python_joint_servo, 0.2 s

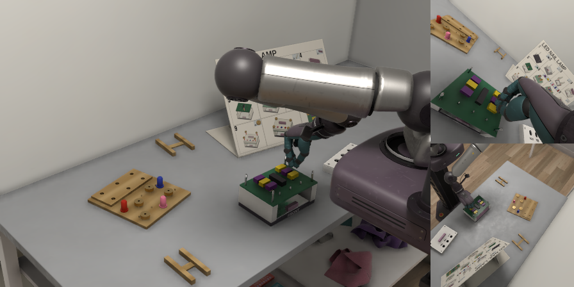R joints -40 86 -57 135 -25 -73 66, 410 -87 122, 7 -5 -100, 100 -4 7, 0, tips 15 41 124, 24 50 125, 6 51 125, -9 40 66, -21 39 59. Torso joints 814. Base. Camera -356 961 891, 62 -61 -49, -69 -73 3
arm.servo_j([-0.690, 1.500, -0.996, 2.348, -0.439, -1.274, 1.149])
arm.gripper.move(0.000)
arm.move_thumb(0.015, 0.041, 0.124)
arm.move_index(0.024, 0.050, 0.125)
arm.move_middle(0.006, 0.051, 0.125)
arm.move_ring(-0.009, 0.040, 0.066)
arm.move_little(-0.021, 0.039, 0.059)
torso.move(0.814)
base.move(0.000, 0.000, 0.000)

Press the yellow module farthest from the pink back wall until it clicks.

arm.servo_j([-0.692, 1.506, -0.996, 2.346, -0.436, -1.276, 1.154])
arm.move_thumb(0.016, 0.049, 0.122)
arm.move_index(0.022, 0.046, 0.124)
arm.move_middle(0.006, 0.047, 0.124)
arm.move_ring(-0.010, 0.040, 0.063)
arm.move_little(-0.021, 0.039, 0.057)
